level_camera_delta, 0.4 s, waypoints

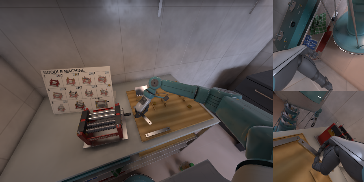R 31 500 309, 1 100 0, -79 1 -61, 6, tips 18 32 106, 19 61 108, 7 45 63. L -308 750 -227, -14 89 -44, 6 -43 -90, 96, tips 15 12 123, 21 -106 124, 4 -106 125. Base. Head -17 43. Camera 1360, 0 69 73, 100 0 0

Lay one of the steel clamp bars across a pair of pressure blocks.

R415390471499534496494t501509496i501491495m500500500 L500500500t500500500
